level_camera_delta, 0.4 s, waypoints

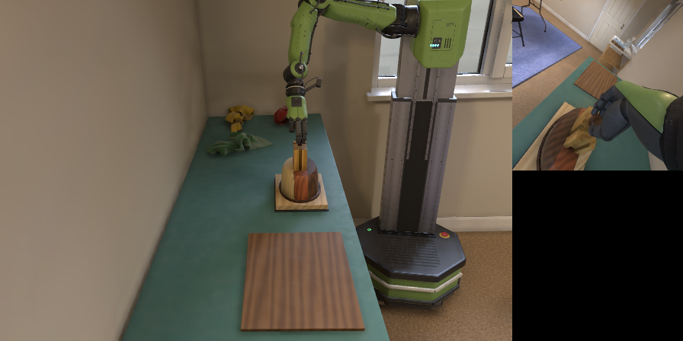R 125 552 1347, -1 100 -1, -5 -1 -100, 19, tips 16 30 124, 24 63 125, 6 65 125, -10 43 56. Base. Camera 1547, -2 44 90, 100 4 0

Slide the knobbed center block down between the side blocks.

R501524500500500500485t502514496i499494498m500493497r500500500
